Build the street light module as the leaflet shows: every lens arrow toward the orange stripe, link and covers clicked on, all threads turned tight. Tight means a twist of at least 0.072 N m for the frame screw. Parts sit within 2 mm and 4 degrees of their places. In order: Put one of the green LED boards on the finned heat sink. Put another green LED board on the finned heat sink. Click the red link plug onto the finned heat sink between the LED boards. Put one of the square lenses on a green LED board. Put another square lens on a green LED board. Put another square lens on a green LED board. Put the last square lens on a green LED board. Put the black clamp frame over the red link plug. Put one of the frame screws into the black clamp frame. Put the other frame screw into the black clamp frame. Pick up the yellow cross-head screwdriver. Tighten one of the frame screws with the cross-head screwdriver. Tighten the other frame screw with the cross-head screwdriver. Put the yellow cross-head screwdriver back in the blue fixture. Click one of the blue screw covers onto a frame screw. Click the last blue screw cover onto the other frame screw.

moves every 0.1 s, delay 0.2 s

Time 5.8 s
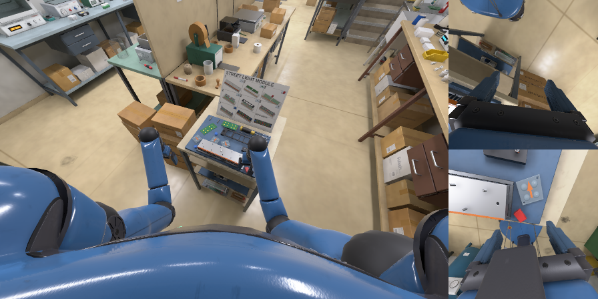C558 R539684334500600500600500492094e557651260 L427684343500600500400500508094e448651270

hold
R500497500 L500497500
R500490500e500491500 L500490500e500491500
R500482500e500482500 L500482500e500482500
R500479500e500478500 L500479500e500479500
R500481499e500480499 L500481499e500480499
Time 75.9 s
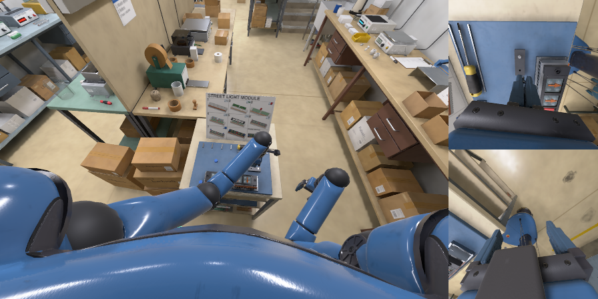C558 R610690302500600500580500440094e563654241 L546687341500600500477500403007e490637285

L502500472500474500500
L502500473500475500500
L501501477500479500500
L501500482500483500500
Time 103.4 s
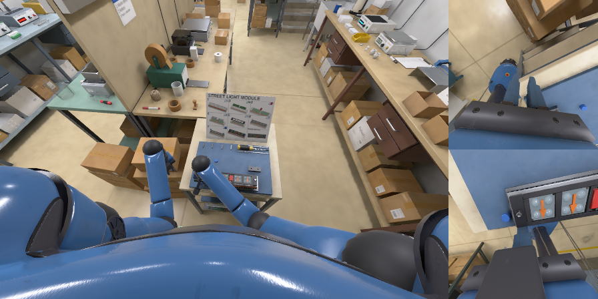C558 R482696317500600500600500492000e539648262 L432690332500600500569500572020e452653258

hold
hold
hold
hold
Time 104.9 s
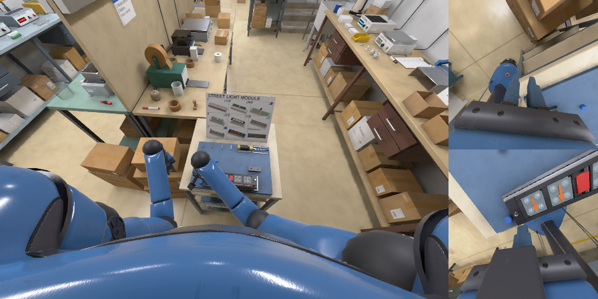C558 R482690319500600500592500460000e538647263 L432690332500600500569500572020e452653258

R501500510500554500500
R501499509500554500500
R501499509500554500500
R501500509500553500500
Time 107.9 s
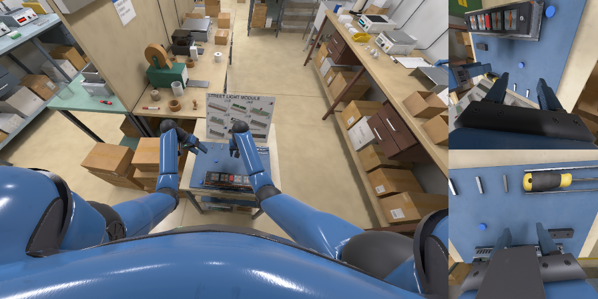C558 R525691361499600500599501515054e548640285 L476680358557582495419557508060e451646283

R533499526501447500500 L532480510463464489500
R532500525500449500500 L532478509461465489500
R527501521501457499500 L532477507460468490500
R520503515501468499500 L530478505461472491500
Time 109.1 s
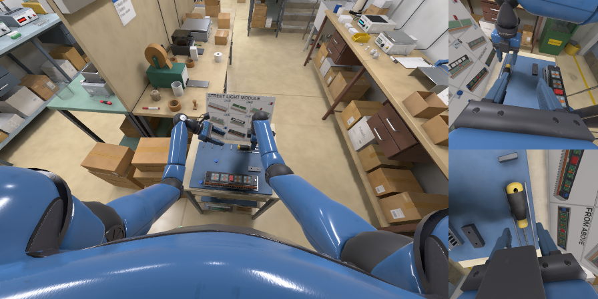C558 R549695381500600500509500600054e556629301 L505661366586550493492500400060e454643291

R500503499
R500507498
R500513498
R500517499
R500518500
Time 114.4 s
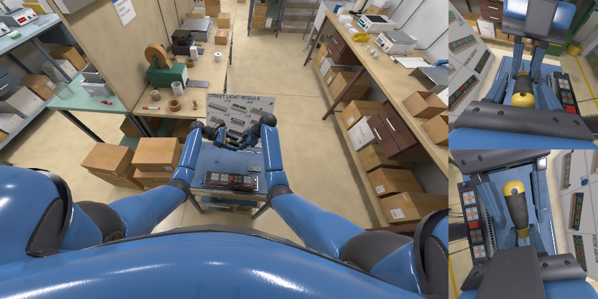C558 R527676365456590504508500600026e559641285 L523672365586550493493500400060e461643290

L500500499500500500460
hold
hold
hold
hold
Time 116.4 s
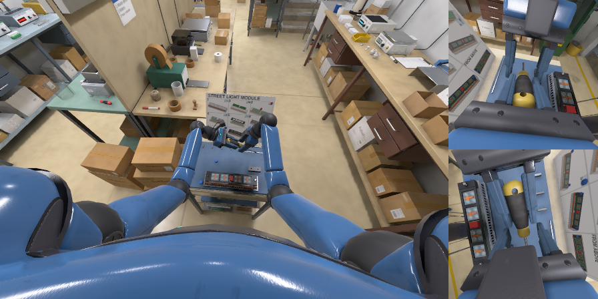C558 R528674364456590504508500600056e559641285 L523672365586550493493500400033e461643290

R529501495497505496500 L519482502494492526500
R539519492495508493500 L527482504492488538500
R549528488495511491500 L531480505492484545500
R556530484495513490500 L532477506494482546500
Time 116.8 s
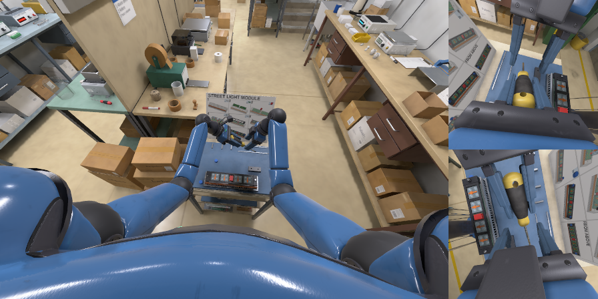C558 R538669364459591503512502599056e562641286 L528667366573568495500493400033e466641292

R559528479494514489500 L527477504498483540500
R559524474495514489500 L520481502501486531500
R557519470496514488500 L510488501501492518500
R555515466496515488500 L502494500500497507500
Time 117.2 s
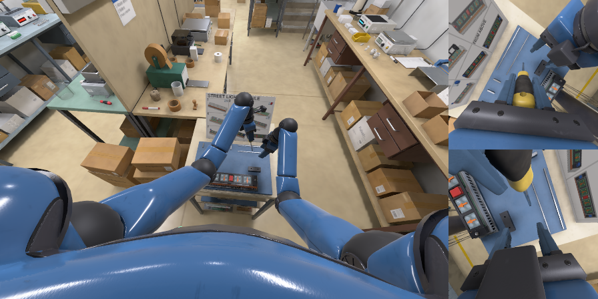C558 R561682357473596502531507595056e566644279 L540658368518598498531493405033e489624304

R553511463497515488500 L499498500500499502500
R550507463498513489500
R540504469498510491500
R528502477499507494500
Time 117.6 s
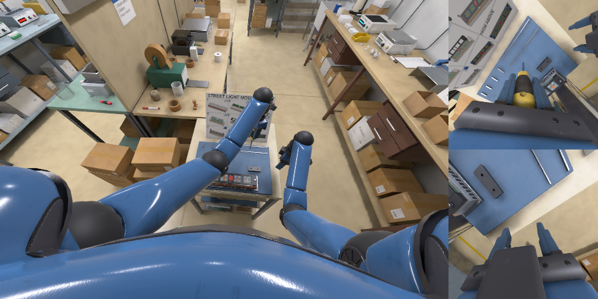C558 R586689343490599501553504585056e570649268 L543655369500600499539499408033e497617307

R515500488499504496500
R505499496
R500499500
hold
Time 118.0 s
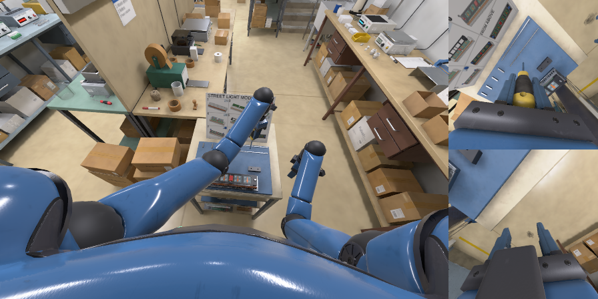C558 R599690333500600500562500578056e570651261 L543655369500600499539499408033e497617307

L499499499
hold
hold
B495498500
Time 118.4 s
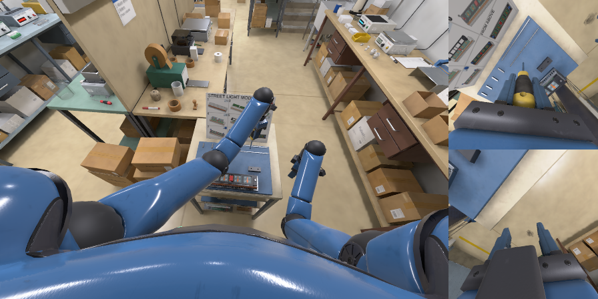C558 R600690333500600500563500578056e571651261 L543655369500600499539499408033e498617306

B486495500
B477491500
B468488500
B460485500
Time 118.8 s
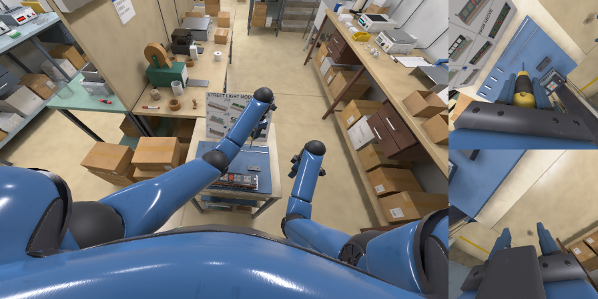C558 R600690332500600499562501578056e571650259 L543655368500600499539499408033e498617305

B454483499
B450481499
B447480500
B446480500
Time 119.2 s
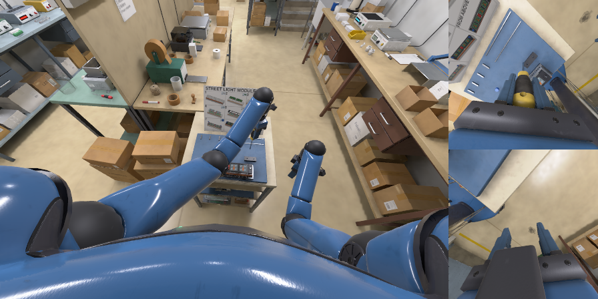C558 R600690333500600499562500578056e571650261 L543655369500600499539499408033e497617307

B447480500
B448480500
B452482499
B457484499
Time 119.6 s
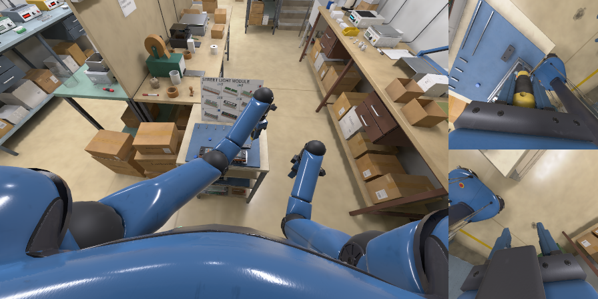C558 R600690333500600500562500578056e571651261 L543655368500600499539499408033e497617306

B465487500
R499501502500500500500 B473490500
B482493500
R499501504 B491497500
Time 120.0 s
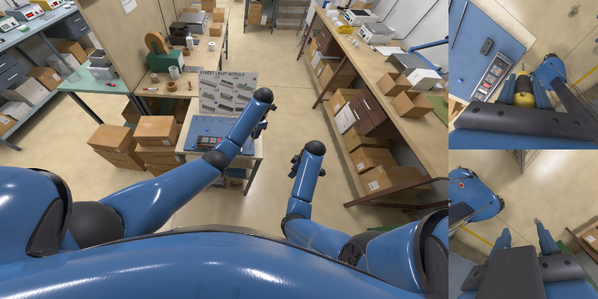C558 R599690334500600500562500578056e570651263 L543654369500600500539500408033e497617308

hold
hold
hold
hold
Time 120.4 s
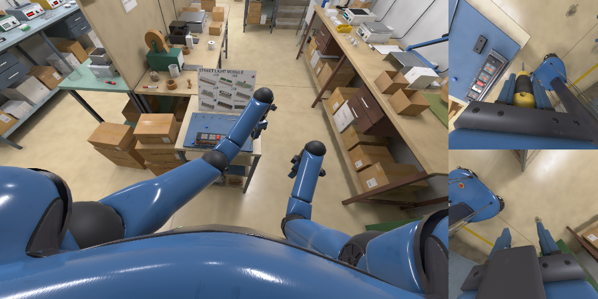C558 R600690333500600500562500578056e570651262 L543655369500600500539500408033e497617307

hold
L495498502500498500500
L487499508500495500500
L474500517500492500500
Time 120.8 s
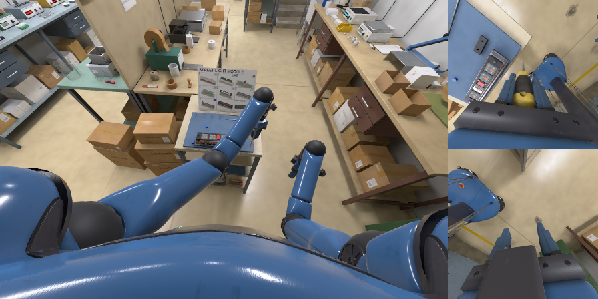C558 R600690333500600500562500578056e571651261 L543655368500600499539499408033e497617306

L463500525500489500500
L455500527500486500500
L452500526500484500500
L450499524500484501500
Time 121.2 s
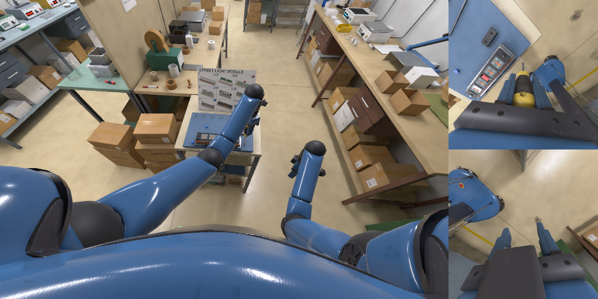C558 R600690333500600500562500578056e570651261 L532655375500600499550499413033e492617310

L450498522501484501500
L449499520501484500500
L448500518500484500500
L447500516500484501500
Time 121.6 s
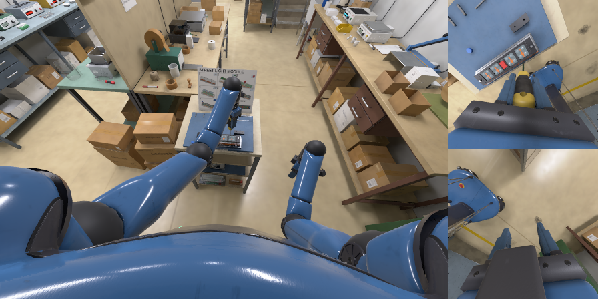C558 R600690333500600500562500578056e571651261 L511655386500600500569500428033e482617315

L446499514500484501500
L445499511500484500500
L446499509501485500500
L452499506501487500500
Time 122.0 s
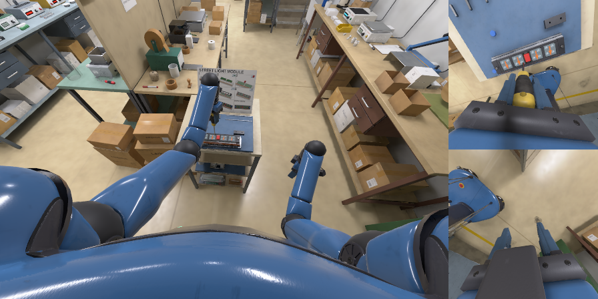C558 R600690333500600500562500578056e571651261 L487655393500600500585500447033e470618318

L461499503500489501500
L476499502500493501500
L488499501500497500500
L496499500500499500500
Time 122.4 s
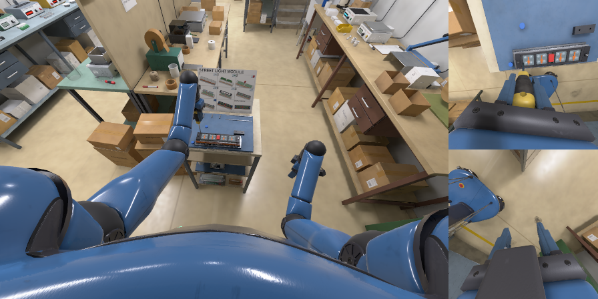C558 R600690333500600500562500578056e571651261 L466655396500600500594500466033e460618319

hold
hold
hold
L500500500
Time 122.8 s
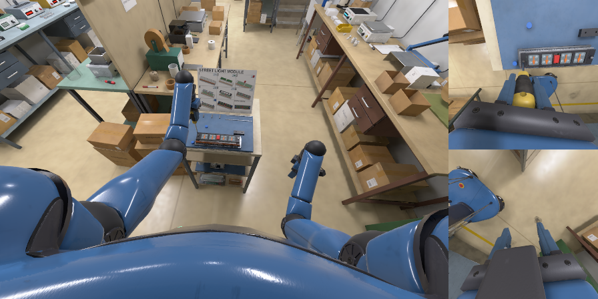C558 R600690333500600500562500578056e571651261 L462655396500600500595500469033e458618319

hold
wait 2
L500500499
L500502499
L500504499
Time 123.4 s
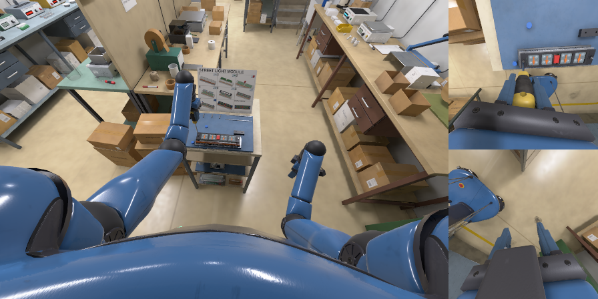C558 R600690333500600500562500578056e571651261 L462655396500600500595500469033e458618320

L500506499
L500507500
L500507500
L500505500
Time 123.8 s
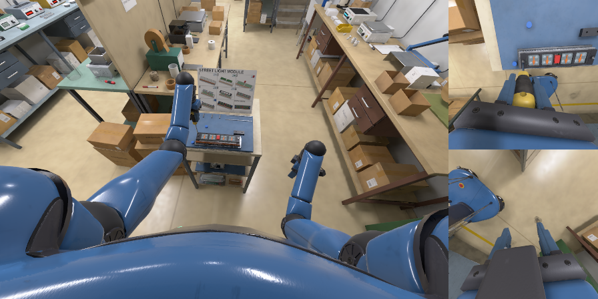C558 R600690333500600500562500578056e571651261 L462657396500600500595500469033e458619319

hold
L500502500500504500500
L500502500500524500500
L499502500500546500500
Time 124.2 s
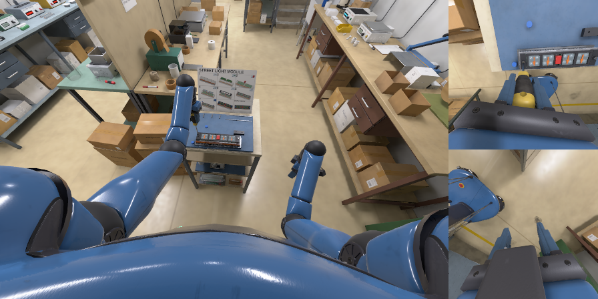C558 R600690333500600500562500578056e571651261 L462659396500600500595500469033e458619319

L499502501500556500500
L499502501500558500500
L499502501500558500500
L499502501500558500500
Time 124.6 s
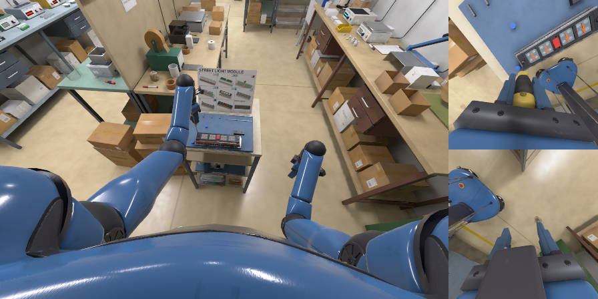C558 R600690333500600500562500578056e571651261 L462659397500600500562500422033e458619319

L500502501500558500500
L500502502500558500500
L500502502500558500500
L500503501501558500500
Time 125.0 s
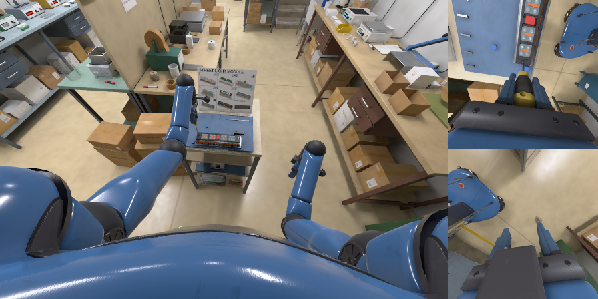C558 R600690333500600500562500578056e571651261 L462659397500600500479500402033e458619320

L501503501501558500500
L501503501501558500500
L501503501500558500500
L501503501500558500500
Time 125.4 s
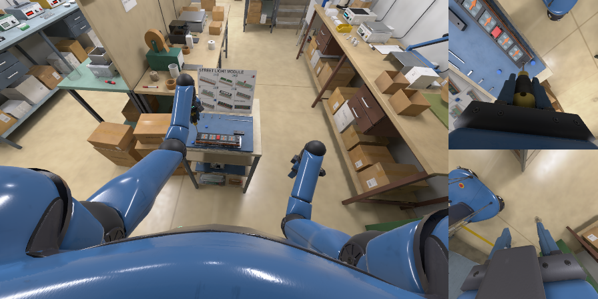C558 R600690333500600500562500578056e571651261 L462659397500600499411500454033e458618320

L501502501500558500500
L501502501501558500500
L501502500501558499500
L501502500501558499500
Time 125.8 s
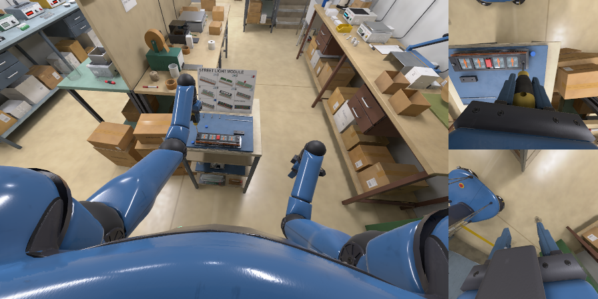C558 R600690333500600500562500578056e571651261 L463659397499600499408500539033e458618320

L501502500501558499500
L501502500500557500500
L501502500500557500500
L500502500500554499500
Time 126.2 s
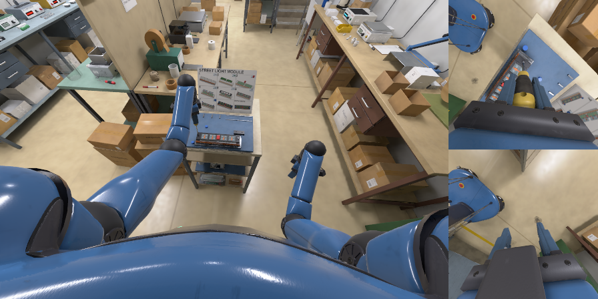C558 R600690333500600500562500578056e571651261 L463659397499600500472500596033e459619320

L500502500500534499500
hold
hold
hold
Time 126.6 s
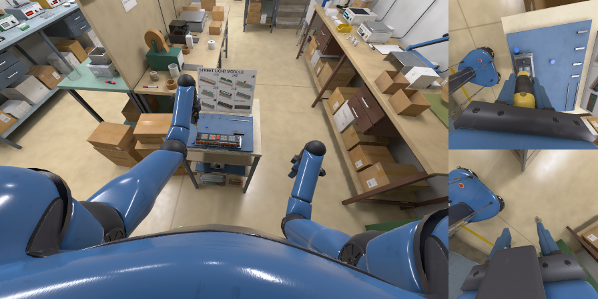C558 R600690333500600500562500578056e571651261 L463659397499600500542501591033e459619319

L501498500
L501495500500497499500
L501495501500476499500
L500497501500454500500
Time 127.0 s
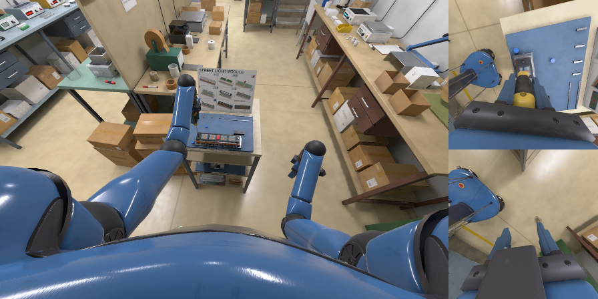C558 R600690333500600500562500578056e571651261 L463659396499600500543500590033e459619319

L500498500500445500500
L500499500500443500500
L499499500500442500500
L499499500500443500500
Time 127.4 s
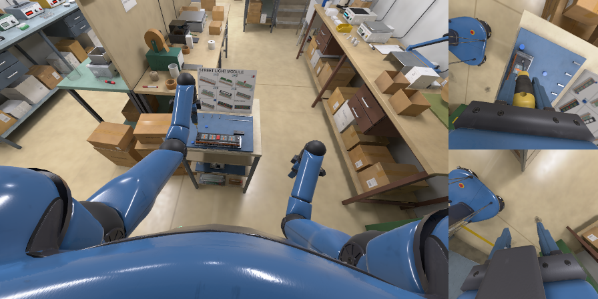C558 R600690333500600500562500578056e571651261 L463658397500600500476500597033e459618320

L499500500500443500500
L499500500500443500500
L499499500500443500500
L499499500500443500500
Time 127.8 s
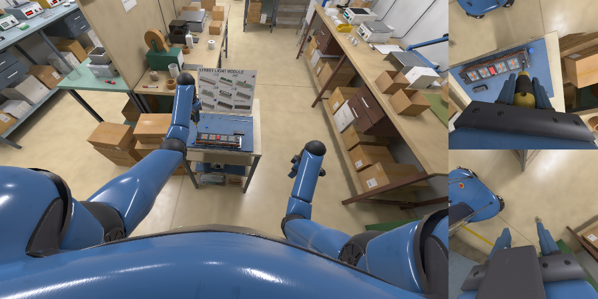C558 R600690333500600500562500578056e571651261 L463658397500600500410500543033e458618320

L499499500500443500500
L499499499500443500500
L499499499500442500500
L499500499500442500500
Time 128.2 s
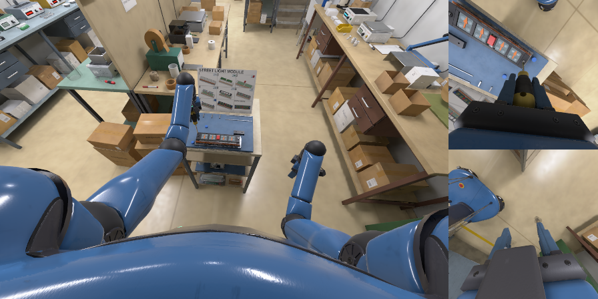C558 R600690333500600500562500578056e571651261 L462658397500600500409500458033e458618320

L500500499500443500500
L500500498501443500500
L500499498501443500500
L500499499500443500500
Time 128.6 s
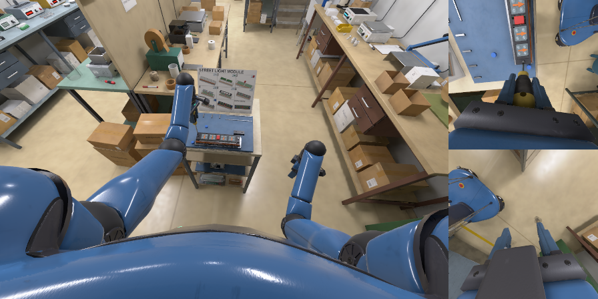C558 R600690333500600500562500578056e571651261 L462658397500600500475500403033e458618320

L500499499500443500500
L501499499500442500500
L501499499500443500500
L501500499500447500500
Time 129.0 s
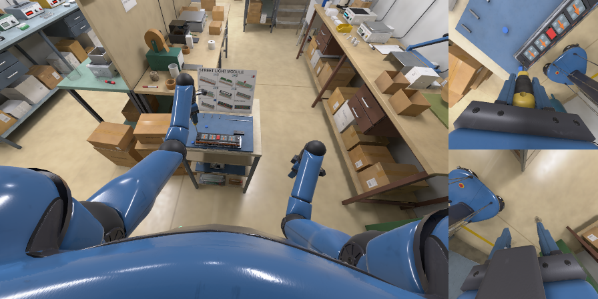C558 R600690333500600500562500578056e571651261 L462658396500600500559500419033e458619319

L500503499500467500500
L500506500500493500500
L499504500500523500500
L499502500500546500500
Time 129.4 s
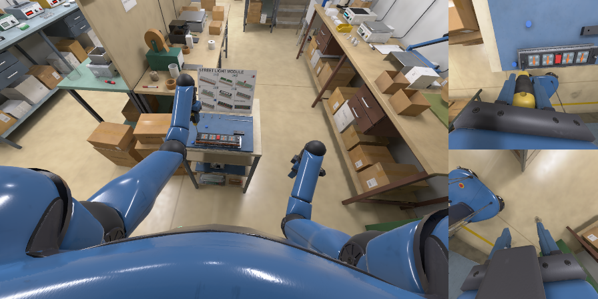C558 R600690333500600500562500578056e571651261 L462659396500600500595500467033e458619319

L499502500500555500500
L499502501500557500500
L499502501500558500500
L499502501500558500500
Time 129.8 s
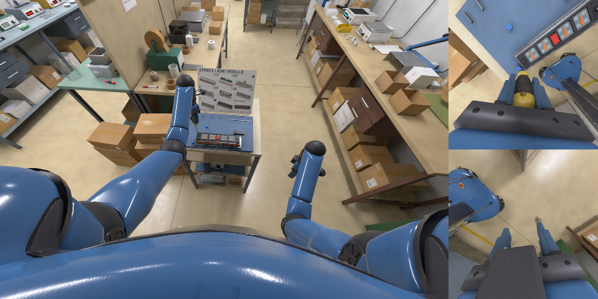C558 R600690333500600500562500578056e570651261 L462659397500600500553500415033e458619319

L500502501500558500500
L500502502500558500500
L500502502500558500500
L500502501501558500500
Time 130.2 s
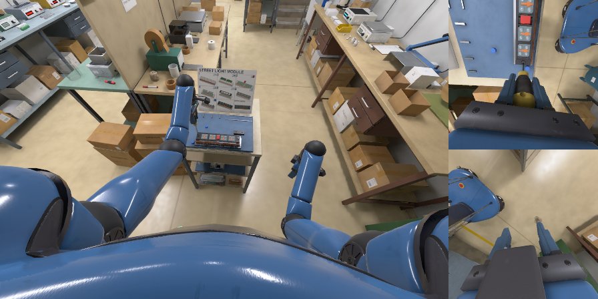C558 R600690333500600500562500578056e571651261 L462659397500600500469500405033e458619319

L501502501501558500500
L501502501501559500500
L501502501500559500500
L501502501500558500500
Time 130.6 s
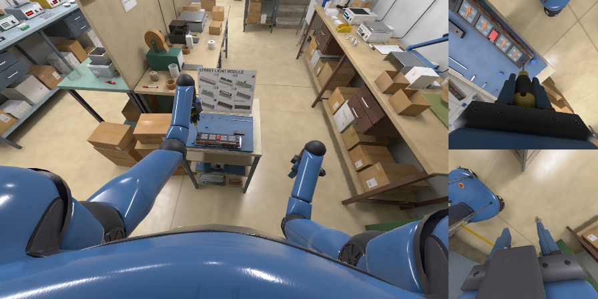C558 R600690333500600500562500578056e571651261 L462659397500600499407500464033e458618320

L501502501500558500500
L501502500501558500500
L501502500501558499500
L501502500500558499500
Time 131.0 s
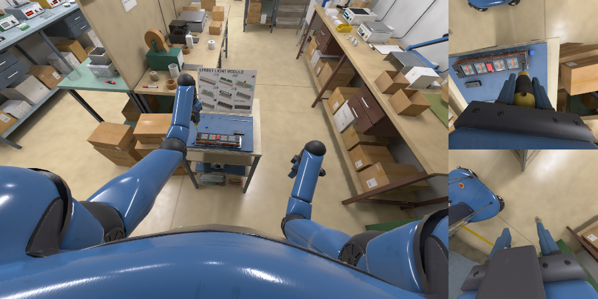C558 R600690333500600500562500578056e571651261 L463659397499600499413500550033e458618320

L501502500500558500500
L501502500500558500500
L500502499500558499500
L500502499500554499500
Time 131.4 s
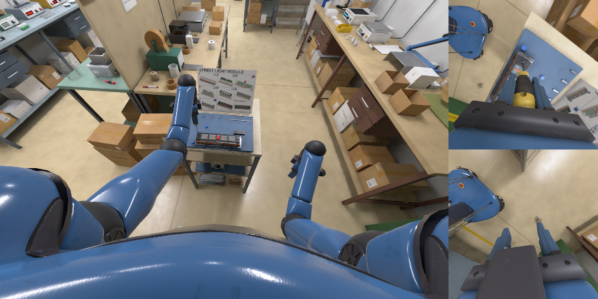C558 R600690333500600500562500578056e571651261 L463659397499600499483500599033e459618320

L500502499501533499500
L500502500500512499500
hold
hold
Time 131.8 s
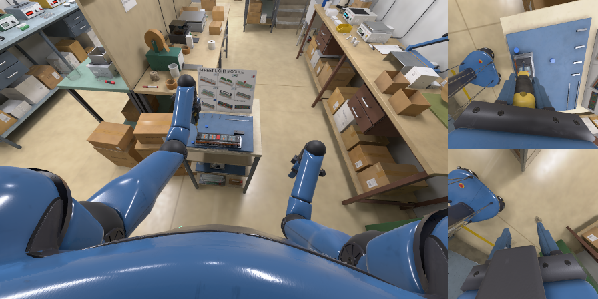C558 R600690333500600500562500578056e571651261 L463659397499600500543500590033e459619319

L501499500
L501495500500496500500
L501495500500476500500
L501497500501454499500
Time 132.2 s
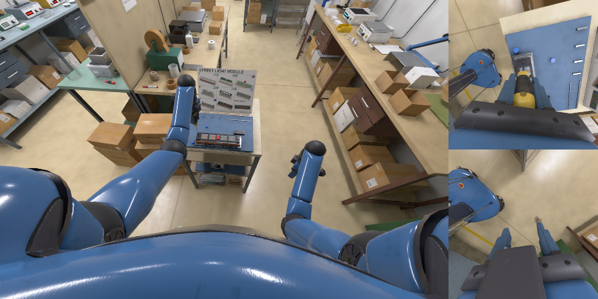C558 R600690333500600500562500578056e571651261 L463659396499600500543500590033e459619319

L500499500500444500500
L499499501500443500500
L499499501500443500500
L499500500500443500500
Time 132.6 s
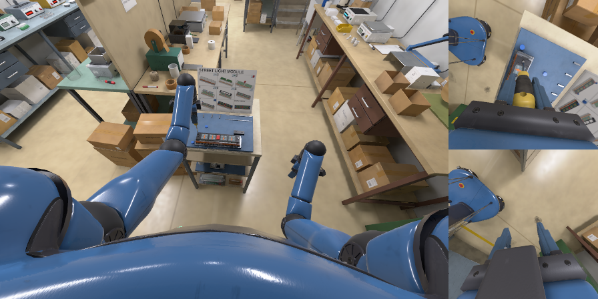C558 R600690333500600500562500578056e571651261 L463658397500600500476500597033e459619319

L499499501500443500500
L499499500500443500500
L499499500500443500500
L499500499500442500500
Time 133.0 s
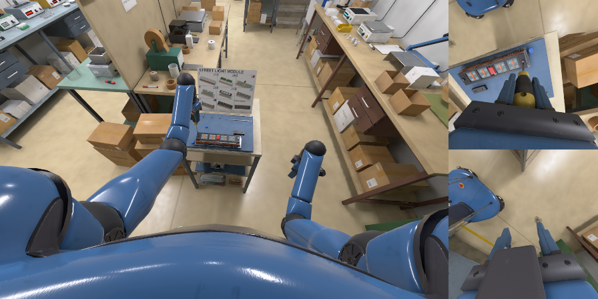C558 R600690333500600500562500578056e571651261 L463658397500600500410500544033e459618320

L499499499500442500500
L499499499500443500500
L499499500501443500500
L500500499501443500500
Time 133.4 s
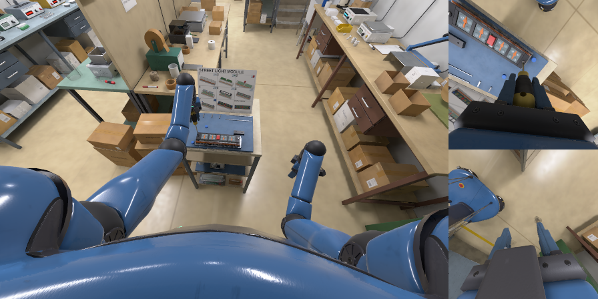C558 R600690333500600500562500578056e571651261 L462658397500600499409500458033e458618320

L500500498500443500500
L500499499500443499500
L500499499500443500500
L500499499500442500500
